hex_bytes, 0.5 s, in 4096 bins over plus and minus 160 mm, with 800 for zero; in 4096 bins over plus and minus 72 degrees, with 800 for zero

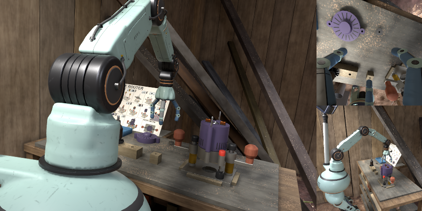R 46 262 1100, 1 100 -2, 77 -2 -64, 116, tips 0 -66 146, 57 33 146, -57 33 147. Base. Camera 422, 2 18 98, 100 -9 0

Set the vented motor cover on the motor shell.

91D351A968147FB87F2EF800800800800800800800800800800800800
